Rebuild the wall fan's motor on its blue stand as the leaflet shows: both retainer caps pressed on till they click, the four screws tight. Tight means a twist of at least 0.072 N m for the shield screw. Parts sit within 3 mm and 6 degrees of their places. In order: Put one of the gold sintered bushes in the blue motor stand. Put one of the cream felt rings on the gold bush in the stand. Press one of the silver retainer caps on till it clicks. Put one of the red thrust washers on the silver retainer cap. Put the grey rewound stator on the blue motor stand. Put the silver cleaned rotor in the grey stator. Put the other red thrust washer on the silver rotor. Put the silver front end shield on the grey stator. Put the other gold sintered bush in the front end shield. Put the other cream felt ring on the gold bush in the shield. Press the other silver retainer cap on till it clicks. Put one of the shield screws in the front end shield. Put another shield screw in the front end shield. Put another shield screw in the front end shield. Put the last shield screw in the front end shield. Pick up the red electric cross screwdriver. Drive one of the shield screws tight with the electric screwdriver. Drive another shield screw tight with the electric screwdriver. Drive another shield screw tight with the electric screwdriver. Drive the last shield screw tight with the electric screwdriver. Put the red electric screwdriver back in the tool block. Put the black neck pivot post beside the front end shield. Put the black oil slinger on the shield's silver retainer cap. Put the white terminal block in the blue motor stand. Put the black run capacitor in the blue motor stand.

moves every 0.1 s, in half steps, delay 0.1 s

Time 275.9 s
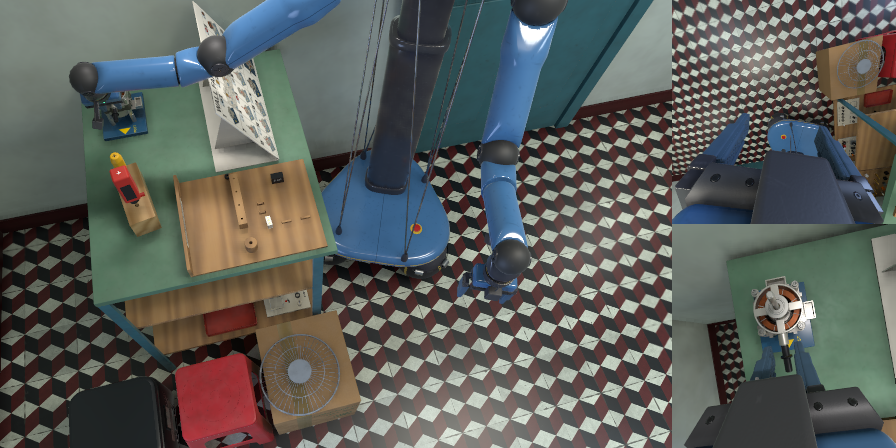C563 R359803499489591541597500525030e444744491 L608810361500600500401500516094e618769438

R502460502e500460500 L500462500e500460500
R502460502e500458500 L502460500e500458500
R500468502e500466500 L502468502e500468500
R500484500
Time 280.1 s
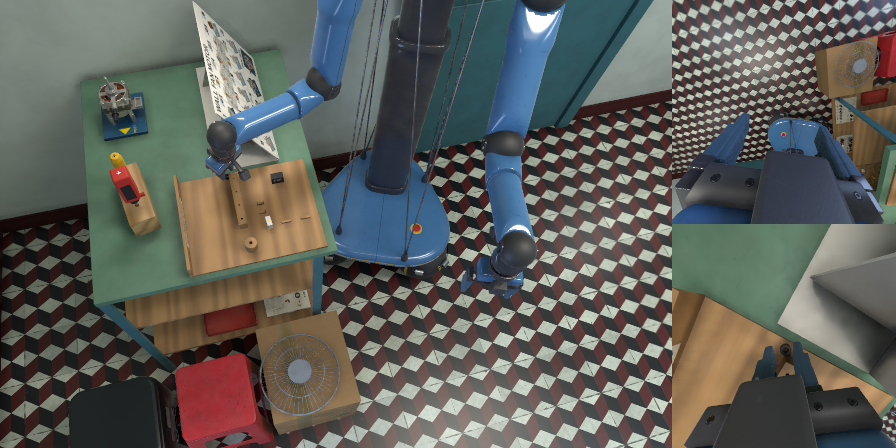C563 R438829461487598518558493581027e509774499 L608800361500600500401500516094e618759438

R499526504
R498516502
hold
hold
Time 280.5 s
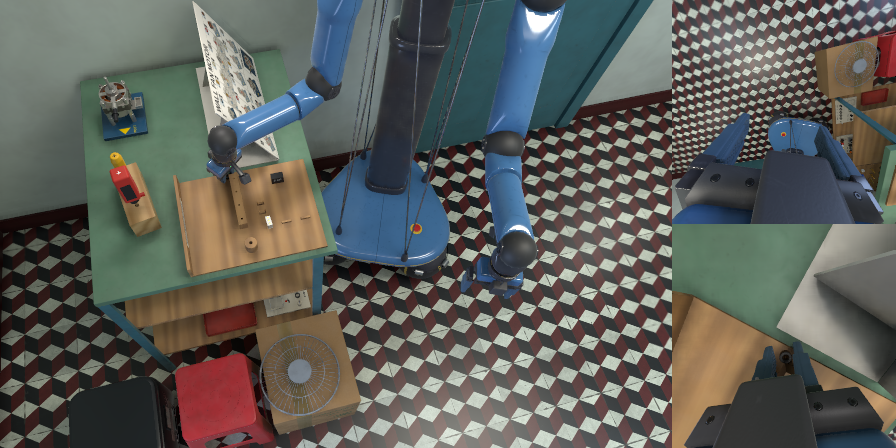C563 R438833461487598518558493581027e509774499 L608800361500600500401500516094e618759438

R500498500500500500494
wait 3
R500500502498500500494
hold
R500500500500500500494
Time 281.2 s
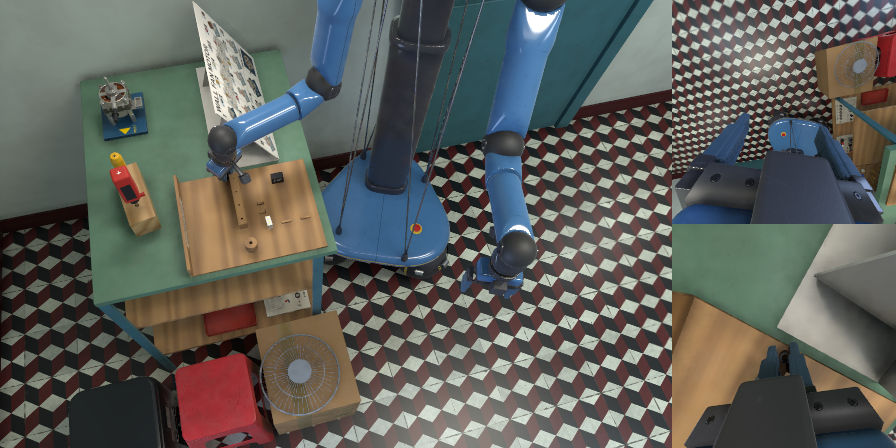C563 R438833461487598517558493581018e509774499 L608800361500600500401500516094e618759438

R500500500
hold
hold
R492488501
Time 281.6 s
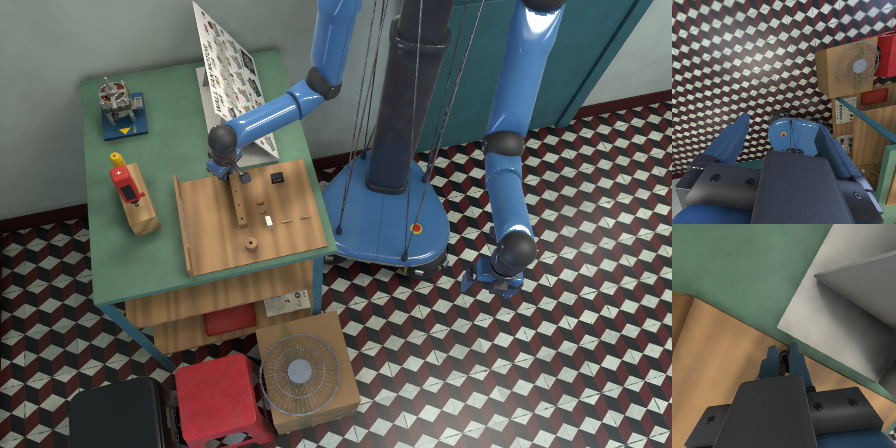C563 R438833461487598517558493581017e509774499 L608800361500600500401500516094e618759438

R482476503
R476466500
R473458494
R468442489
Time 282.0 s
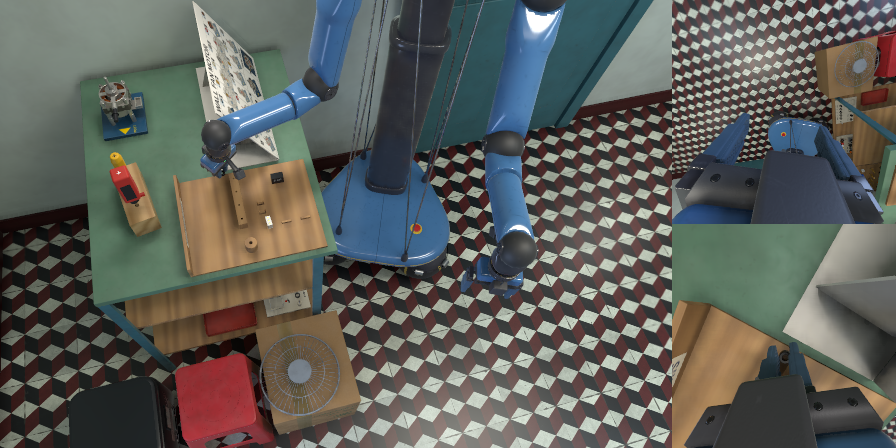C563 R434828461487598517558493581017e507774498 L608800361500600500401500516094e618759438

R462426488500496500500
R455418497500492500500
R449418509500490500500
R441422522498486502500
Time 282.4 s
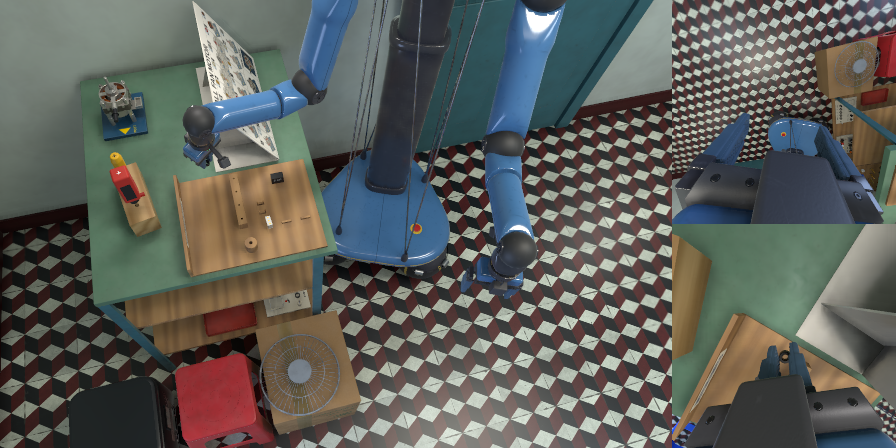C563 R423809460486598516554494584017e497771492 L608801361500600500401500516094e618759438

R437430535498482502500
R435438547498482502500
R434444554498482502500
R433450558498480502500
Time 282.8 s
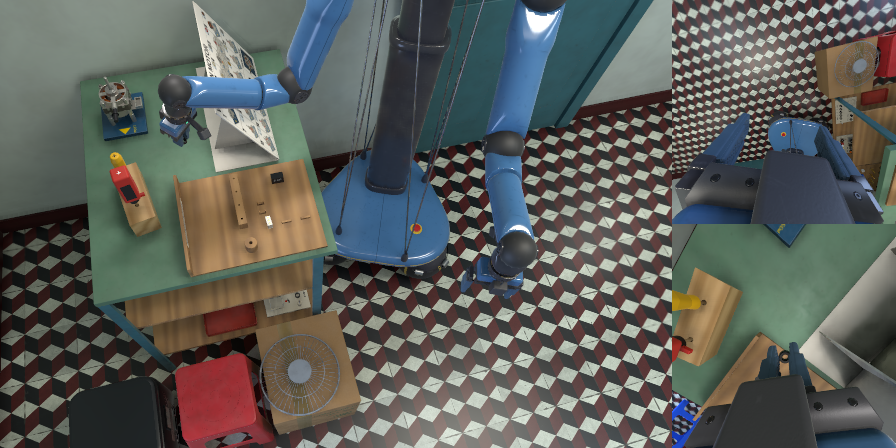C563 R409795470483598512542496591017e487768492 L608800361500600500401500516094e618759438

R431456560498480502500
R431460562498480502500
R430464564498480502500
R428472565500480500500
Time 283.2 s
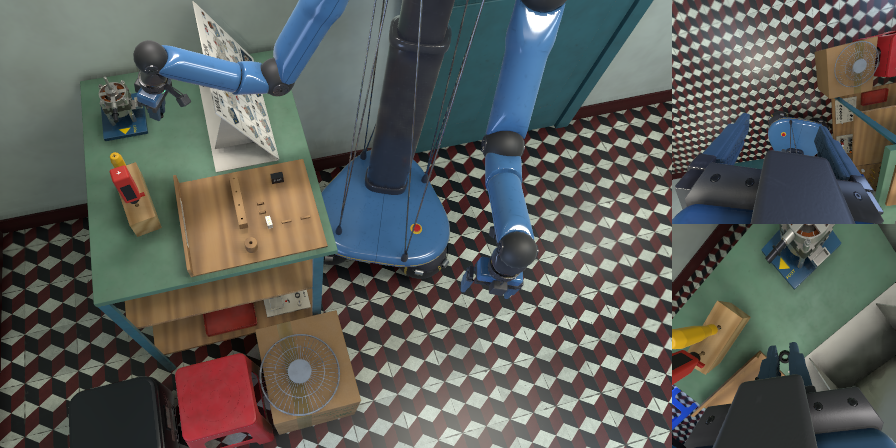C563 R393786484480598508527498596017e475764495 L608800361500600500401500516094e618759438

R425478563500480500500
R423484563498482500500
R423492561498484500500
R421500562498484500500
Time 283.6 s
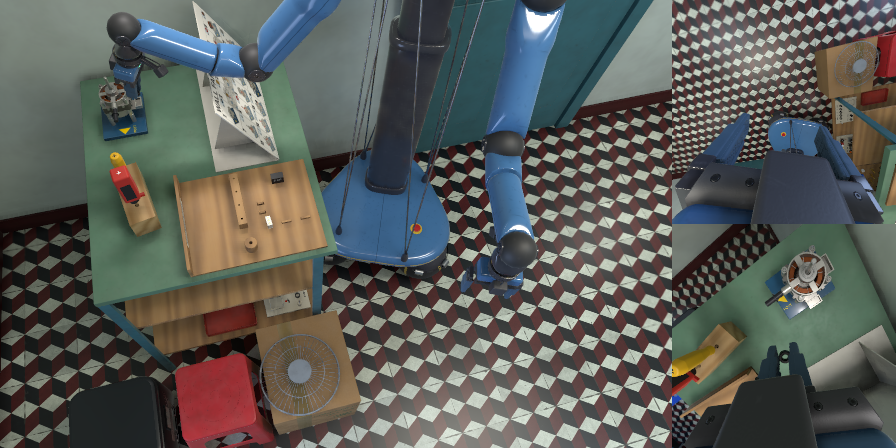C563 R377783498480598504513499599017e462756501 L608800361500600500401500516094e618759438

R419506562498486502500
R421510560500492502500
R424512555500498500500
R438512543
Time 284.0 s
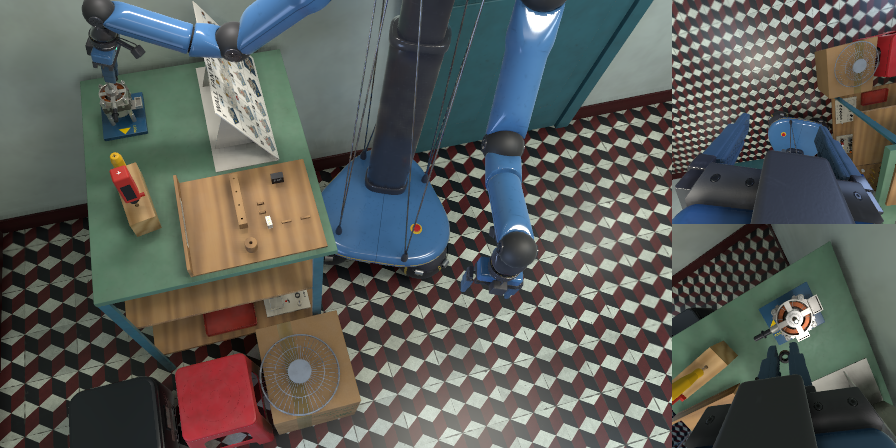C563 R359785511481598502506500600017e449743507 L608800361500600500401500516094e618759438

R456510530
R478504514 L502500500
R494500503
hold
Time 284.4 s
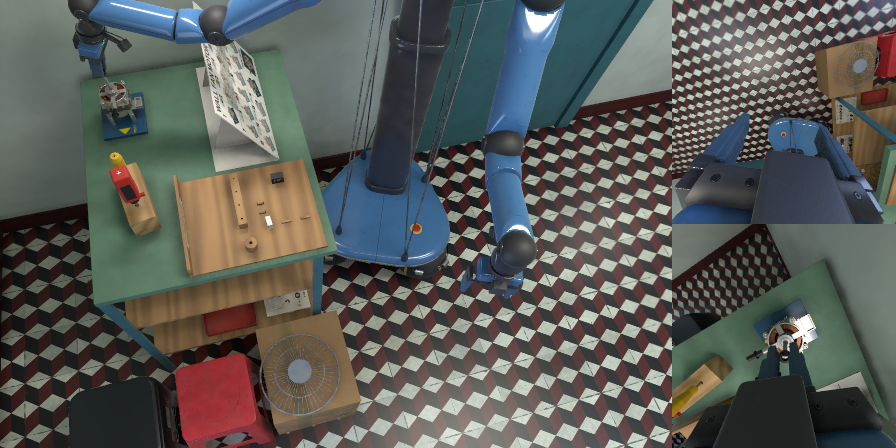C563 R353786515480598501506500600017e444737510 L608800361500600500401500516094e618759438

hold
R500500500
hold
hold
hold
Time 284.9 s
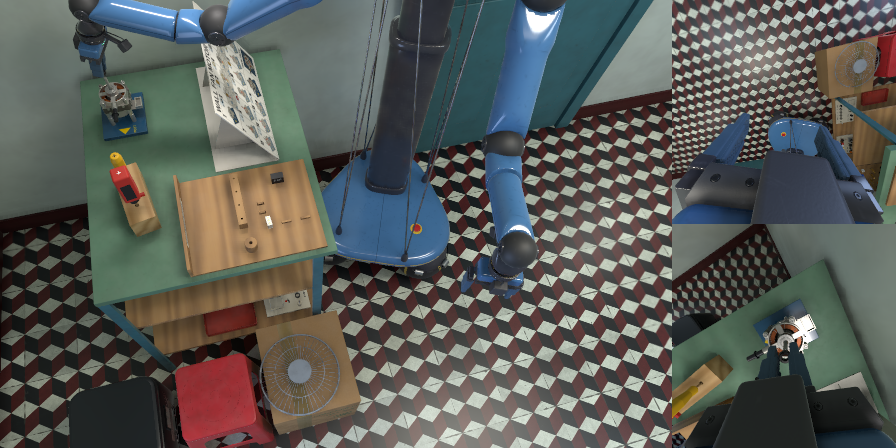C563 R353786515480598502506500600017e444737510 L608800361500600500401500516094e618759438

hold
R500510500
R500522500500498500500
R500522500
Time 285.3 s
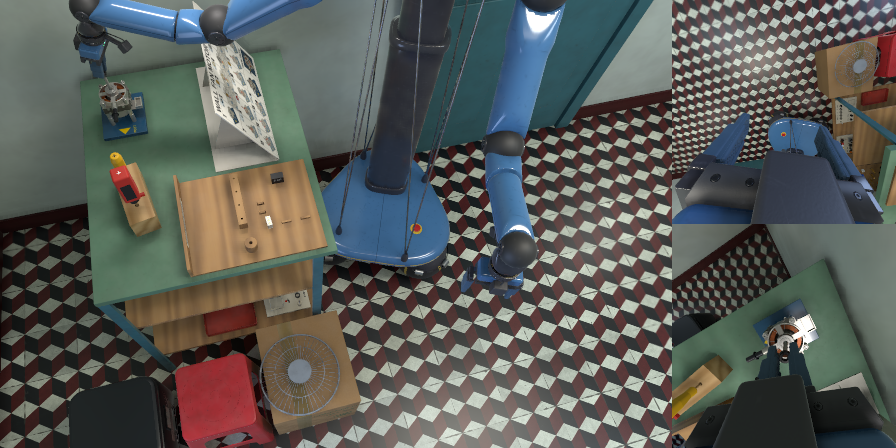C563 R353789515480598502506500600017e444737510 L608800361500600500401500516094e618759438

R500520502
R500526500
R500538500
R500544500
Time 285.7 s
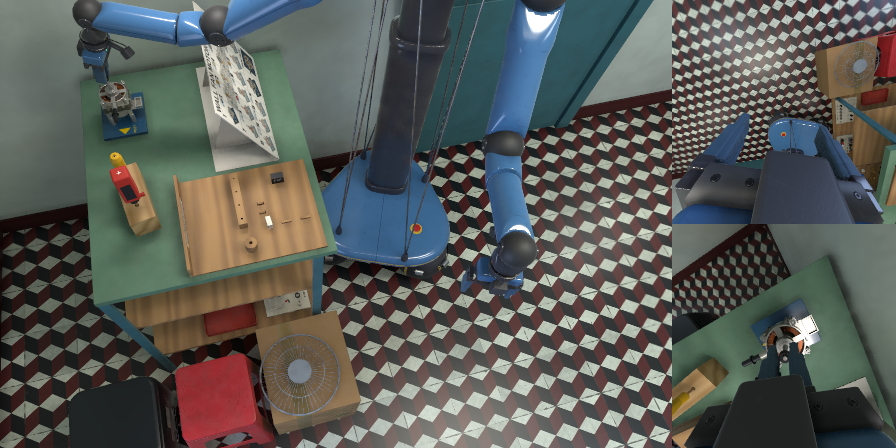C563 R353794515480598501506500600017e444738510 L608800361500600500401500516094e618759438

R500542500
R500528500
R500514500
hold
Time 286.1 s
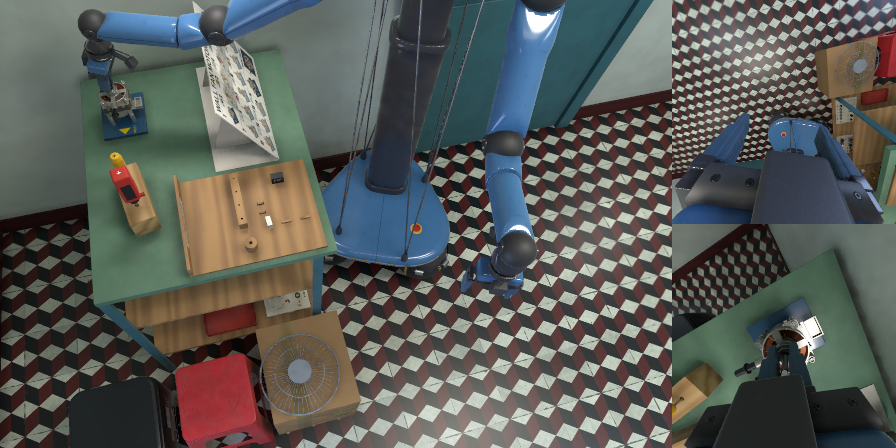C563 R353802515480598501506500600017e444737510 L608800361500600500401500516094e618759438

hold
R500500500500500500519
hold
hold
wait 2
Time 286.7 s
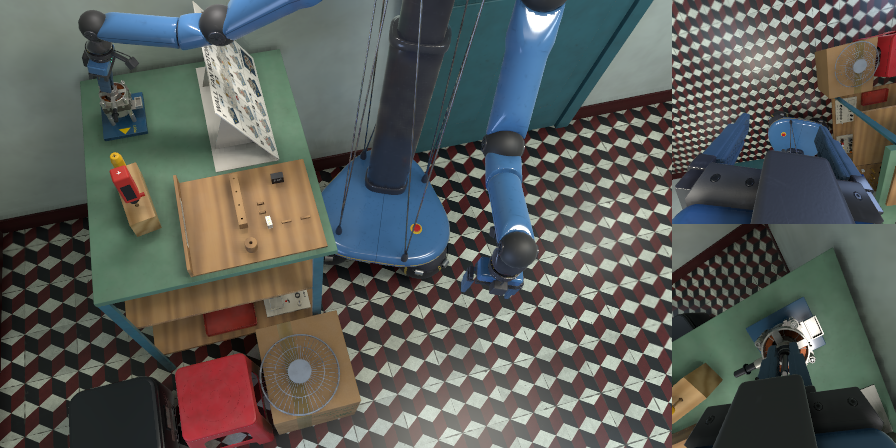C563 R353802515480598502506500600021e444737510 L608800361500600500401500516094e618759438

hold
R500494502
R500474502
R502454500
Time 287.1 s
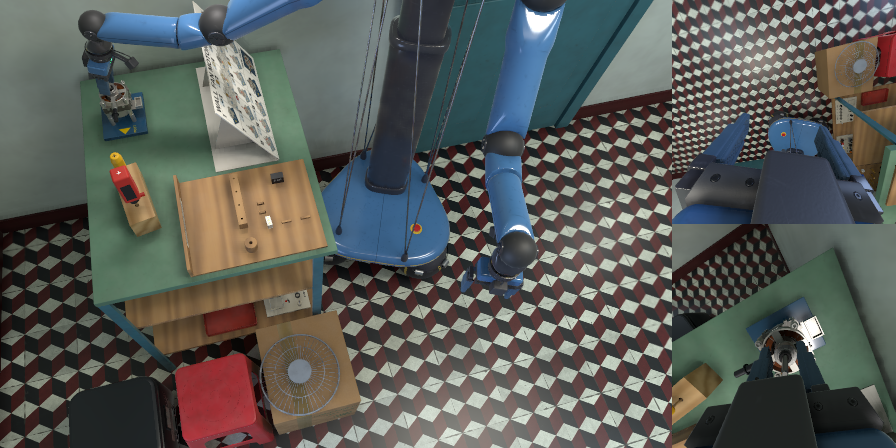C563 R353801515480598501506500600036e444737510 L608800361500600500401500516094e618759438

R502446500
R505446495
R528454475
R557464450
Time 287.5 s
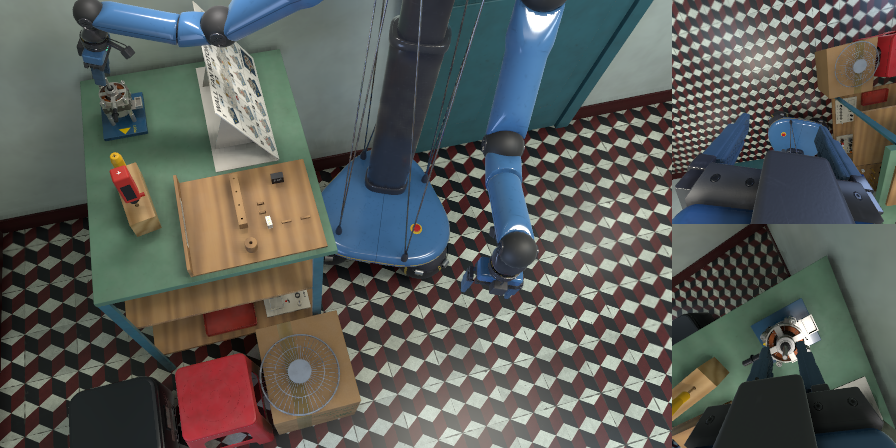C563 R354789514480598501506500600036e447741508 L608800361500600500401500516094e618759438

R575470437500500500500
R580474430
R581482428
R581490426500498498503
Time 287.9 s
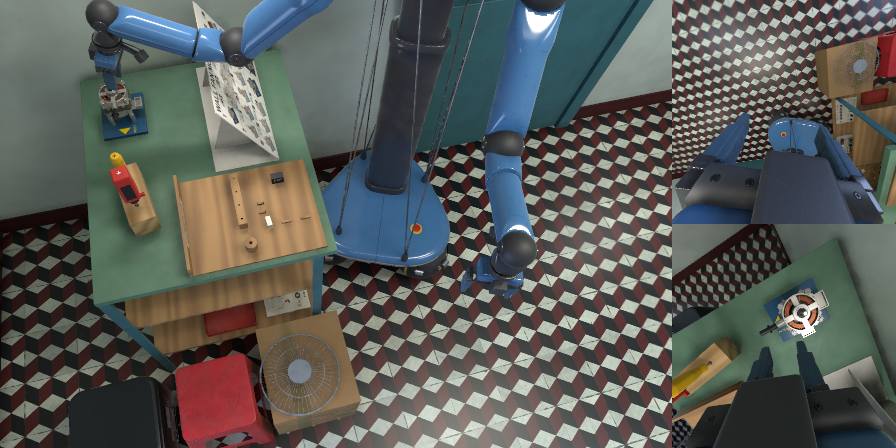C563 R368783502479598501506500600036e456751503 L608800361500600500401500516094e618759438

R579502424500496498500
R576512422499494496500
R576520420499492494500
R576526420499492494500
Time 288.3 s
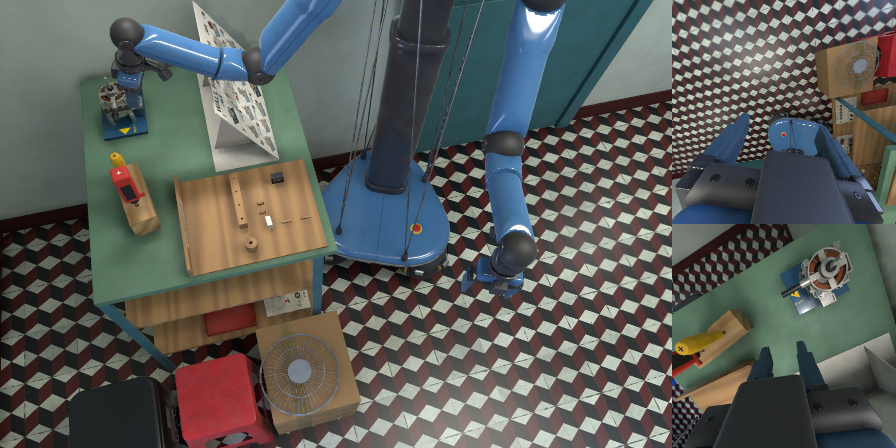C563 R385783485480598501503500600036e468760497 L608800361500600500401500516094e618759438

R574532421499490494500
R572534423499490494500
R573536425499490494500
R575536427499488494500
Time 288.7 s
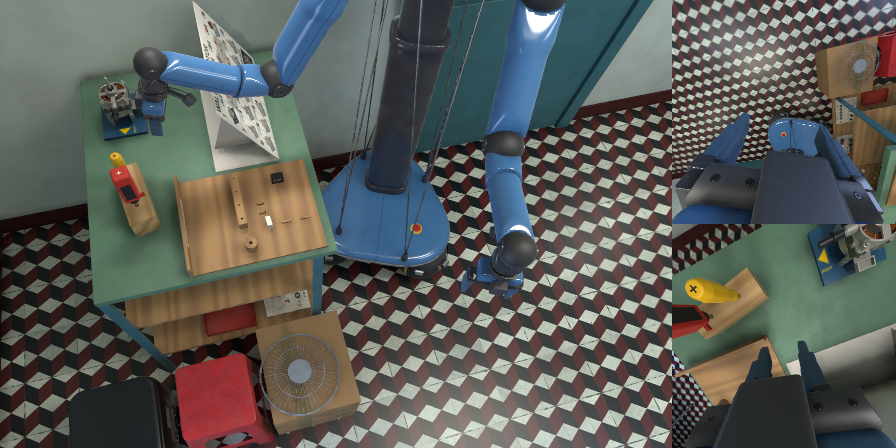C563 R403790466484599499495500600039e482766491 L608800361500600500401500516094e618759438

R577538428501488494500
R578538432501488494500
R581536436499488492500
R585534439499488492500
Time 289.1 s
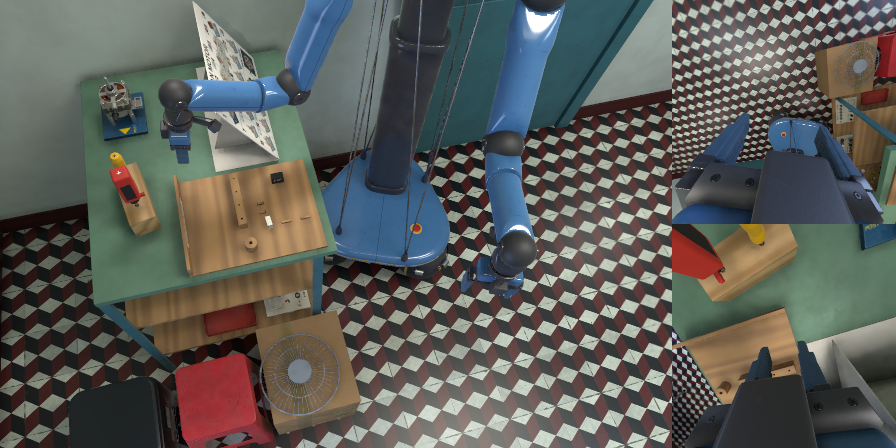C563 R421799450488599499486500599039e493770489 L608800361500600500401500516094e618759438

R588536445501490494500
R591536450501490494500
R594536454501490492500
R594536454501490492500
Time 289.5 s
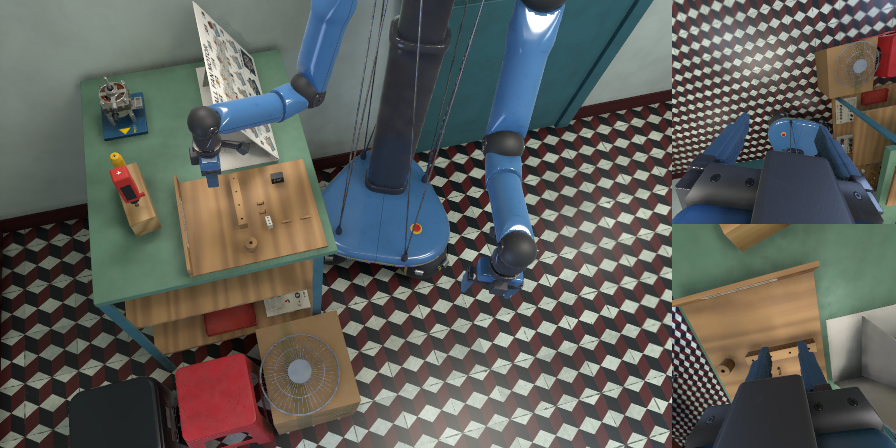C563 R440807438493600499478500598039e502772490 L608800361500600500401500516094e618759438

R592538456501490494500
R592542458501490494500
R590542457501492494500
R583542460499492496500
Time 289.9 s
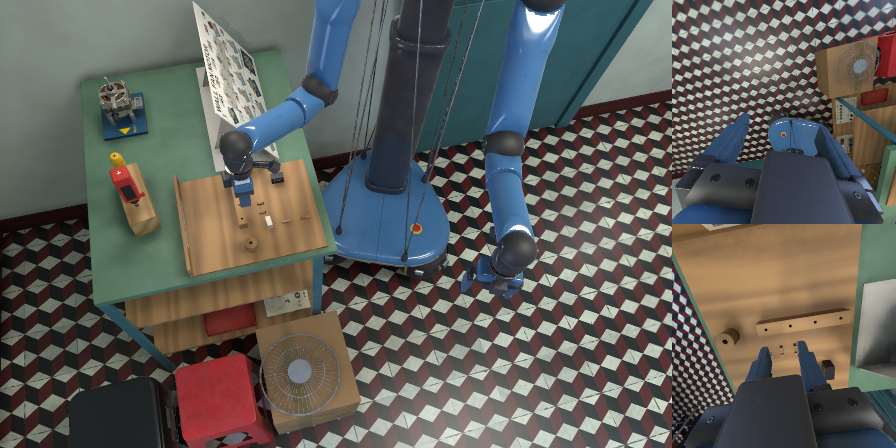C563 R459815430497600500472499596039e507773492 L608800361500600500401500516094e618759438

R562534469500494498500
R541522479
R518510489500500498500
R506502497
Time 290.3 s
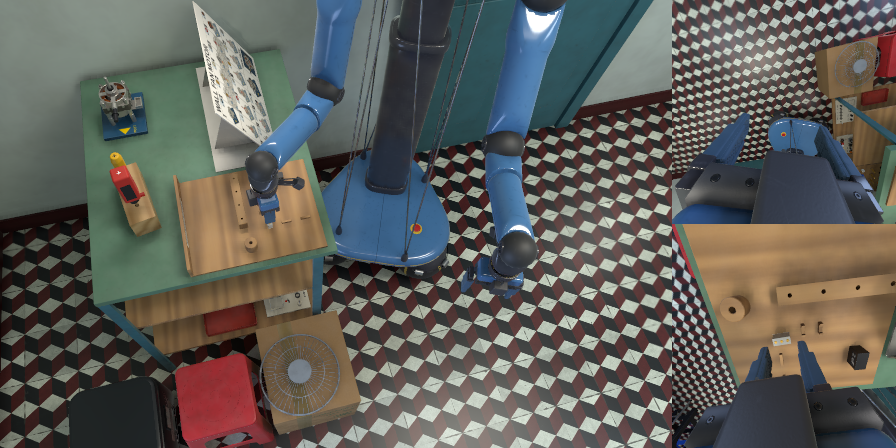C563 R473822422499600500468499595039e511773492 L608800361500600500401500516094e618759438

hold
hold
hold
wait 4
R498516502
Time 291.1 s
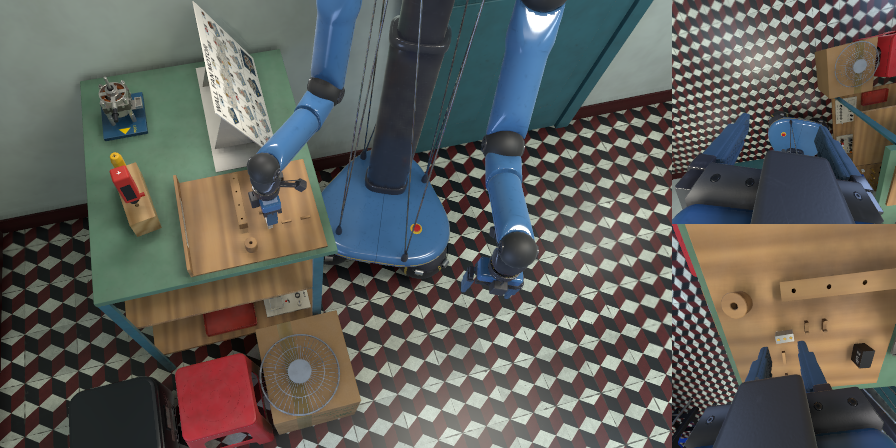C563 R473822422500600500468500595039e511773492 L608800361500600500401500516094e618759438

R497534505500502498500
R498544502
R500544500
R500528500
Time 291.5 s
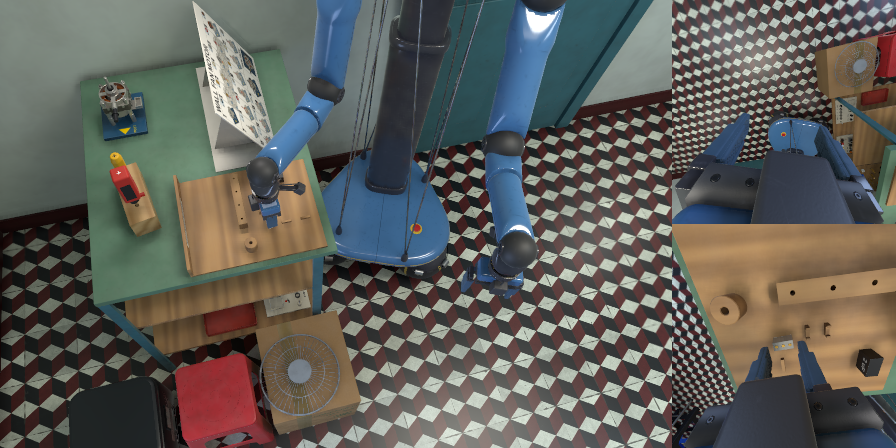C563 R473829422501600500469500595039e511774493 L608800361500600500401500516094e618759438

hold
hold
R500498502500500500461
hold
R500500500
